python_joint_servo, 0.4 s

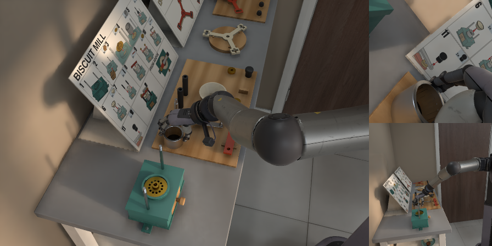R joints 96 16 -56 97 -32 48 77, 369 -573 38, 10 -11 -99, 66 -73 15, 54, tips 13 9 104, 19 79 107, 5 74 105, -8 34 52. Torso joints 845. Base. Camera 668 -31 893, -32 -52 -79, -85 53 -1
arm.servo_j([1.673, 0.271, -0.977, 1.700, -0.552, 0.831, 1.347])
arm.gripper.move(0.054)
arm.move_thumb(0.013, 0.009, 0.104)
arm.move_index(0.019, 0.079, 0.107)
arm.move_middle(0.005, 0.074, 0.105)
arm.move_ring(-0.008, 0.034, 0.052)
torso.move(0.845)
base.move(0.000, 0.000, 0.000)

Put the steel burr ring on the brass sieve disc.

arm.servo_j([1.678, 0.268, -0.980, 1.704, -0.554, 0.830, 1.348])
arm.gripper.move(0.038)
arm.move_thumb(0.013, 0.025, 0.103)
arm.move_index(0.020, 0.076, 0.107)
arm.move_middle(0.005, 0.060, 0.103)
arm.move_ring(-0.008, 0.035, 0.048)
